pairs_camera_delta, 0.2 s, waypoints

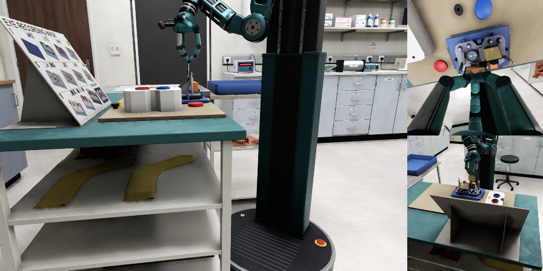R -63 -294 1033, 2 95 31, 55 -27 79, 2, tips 0 -7 151, 7 4 151, -12 7 152. Base. Camera 1014, -1 -97 -26

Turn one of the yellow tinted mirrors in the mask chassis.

position x=+17 y=+0 z=+2 rotation rx=-2.4 ry=-4.3 rz=+5.5 grip=-2 thumb thumb_x=+0 thumb_y=+10 thumb_z=-5 index index_x=-12 index_y=-1 index_z=-6 middle middle_x=+22 middle_y=-9 middle_z=-13 | base forward=+0 left=+0 turn_left=+0.0
